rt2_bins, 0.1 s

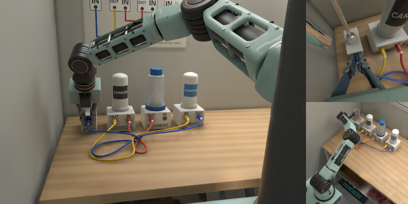R 695 320 61, 55 1 -84, 2 -100 0, 14. Camera -205 260 382, 94 -18 -27, -18 -98 2

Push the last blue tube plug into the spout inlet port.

0 127 128 128 128 130 128 191
